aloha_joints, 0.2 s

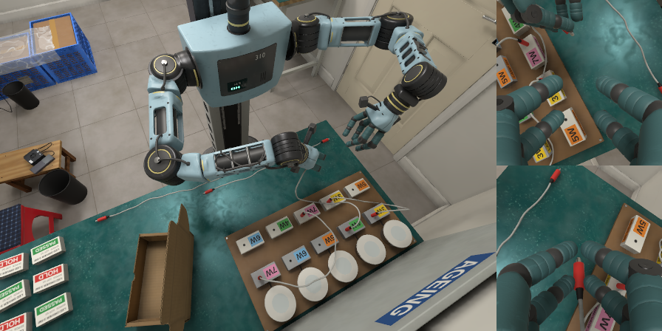R joints 76 26 -72 101 95 -69 38, 430 79 168, -6 61 -79, 85 44 27, 2, tips 19 -9 131, 19 9 131, -19 11 132, -19 -11 132. L joints 103 64 -89 104 121 -84 10, 452 196 231, -4 -46 -88, -85 48 -22, 28, tips 19 22 131, 19 -22 131, -19 -22 131, -19 22 131. Torso joints 642. Base. Camera 665 -276 816, -41 22 -88, 44 90 2
[1.799, 1.116, -1.550, 1.809, 2.108, -1.470, 0.167, 0.25, 0.019, 0.022, 0.131, 0.019, -0.022, 0.131, -0.019, -0.022, 0.131, -0.019, 0.022, 0.131, 1.332, 0.449, -1.264, 1.761, 1.663, -1.197, 0.668, 0.02, 0.019, -0.009, 0.131, 0.019, 0.009, 0.131, -0.019, 0.011, 0.132, -0.019, -0.011, 0.132, 0.642, 0.000, 0.000, 0.000]

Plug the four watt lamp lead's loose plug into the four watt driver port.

[1.800, 1.115, -1.549, 1.808, 2.109, -1.472, 0.168, 0.25, 0.019, 0.022, 0.131, 0.019, -0.022, 0.131, -0.019, -0.022, 0.131, -0.019, 0.022, 0.131, 1.445, 0.462, -1.285, 1.708, 1.673, -1.353, 0.506, 0.01, 0.019, -0.009, 0.131, 0.019, 0.009, 0.131, -0.019, -0.002, 0.126, -0.019, 0.002, 0.126, 0.641, 0.000, 0.000, 0.000]
